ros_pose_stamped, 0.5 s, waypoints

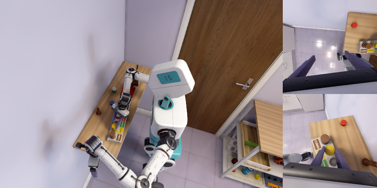R 406 20 90, 25 37 -90, 82 -57 -1, 42. L 441 370 235, 0 0 -100, 0 -100 0, 128. Base. Camera 258 752 1335, -2 -65 -76, -99 -7 9
right_pose: {position: {x: 0.4064, y: 0.0205, z: 0.0903}, orientation: {x: -0.863, y: -0.451, z: -0.201, w: 0.110}}
right_gripper: {position: 0.0422}
left_pose: {position: {x: 0.4408, y: 0.3697, z: 0.2351}, orientation: {x: 1.000, y: 0.001, z: 0.000, w: 0.001}}
left_gripper: {position: 0.1280}
base: {forward: 0.0000, left: 0.0000, turn_left: 0.000}

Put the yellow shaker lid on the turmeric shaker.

right_pose: {position: {x: 0.4066, y: 0.0204, z: 0.0799}, orientation: {x: -0.863, y: -0.450, z: -0.202, w: 0.109}}
right_gripper: {position: 0.0580}
left_pose: {position: {x: 0.4408, y: 0.3698, z: 0.2351}, orientation: {x: 1.000, y: 0.001, z: 0.000, w: 0.001}}
